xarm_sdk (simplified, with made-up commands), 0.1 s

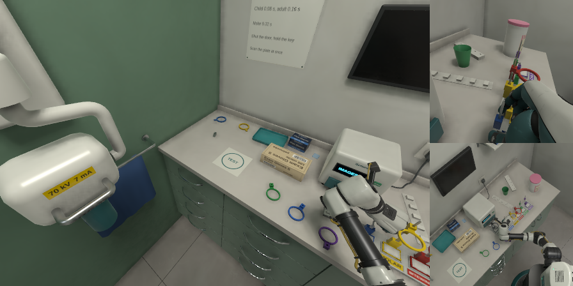R 353 -580 98, 29 -38 -88, -66 -74 10, 18, tips 15 24 124, 15 70 125, 7 43 66, -10 41 59, -21 39 54. Base. Camera 76 -8 669, 77 -2 -64, -3 -100 0
arm.set_servo_cartesian([352.9, -580.4, 98.1, 173.7, -27.7, -38.8])
arm.set_gripper_position(158)
arm.move_thumb(15.3, 23.8, 124.0)
arm.move_index(15.2, 69.8, 125.2)
arm.move_middle(6.7, 43.4, 66.1)
arm.move_ring(-10.1, 40.8, 59.2)
arm.move_little(-21.5, 39.1, 53.9)
base.move(0.0, 0.0, 0.0)

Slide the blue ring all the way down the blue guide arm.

arm.set_servo_cartesian([351.2, -578.5, 100.5, 173.7, -27.7, -38.8])
arm.set_gripper_position(152)
arm.move_thumb(15.0, 24.3, 124.0)
arm.move_index(14.7, 68.8, 125.5)
arm.move_middle(6.7, 43.4, 72.6)
arm.move_ring(-10.1, 40.5, 60.6)
arm.move_little(-21.7, 39.4, 56.0)
